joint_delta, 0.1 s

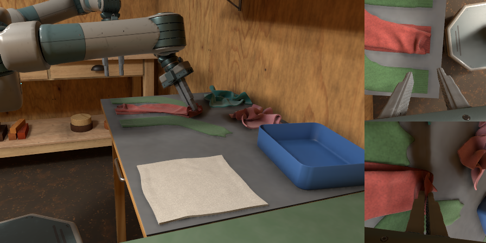R joints 98 20 -106 92 -108 101 45, 690 -192 835, 25 -52 -82, 36 -74 57, 4. L joints 107 28 -91 120 107 -84 1, 472 54 939, -1 -9 -100, -100 0 1, 48. Torso joints 567. Base. Camera 76 -1135 1203, 48 80 -35, 86 -51 3

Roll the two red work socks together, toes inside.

R525441420503487522558497 L500501500501500500500500 B500500500
